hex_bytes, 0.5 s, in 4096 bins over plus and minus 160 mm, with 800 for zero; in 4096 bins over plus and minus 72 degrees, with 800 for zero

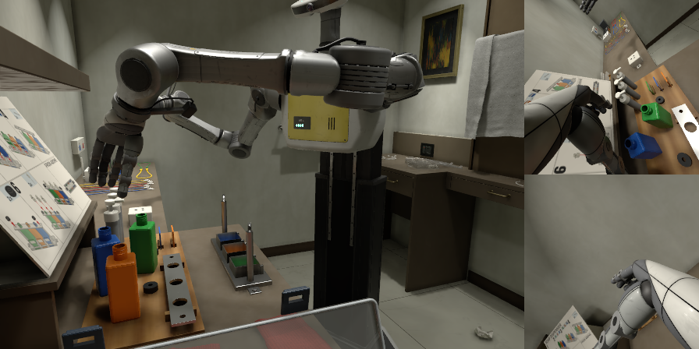R -445 -15 1214, -1 4 -100, -100 9 1, 104, tips 9 -10 133, 25 112 135, 7 113 135, -11 113 131. L -277 145 635, -19 97 -15, 62 0 -78, 104, tips 9 10 133, 25 -112 135, 7 -113 135, -11 -113 131. Base. Camera 361, 0 20 98, 100 1 0

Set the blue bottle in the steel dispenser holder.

80080080080080080000080080080080080080080080080080080080087A7F1B0580B8058364AF82772380E7FE8E980E7FF8E67FF8018E9800800800800
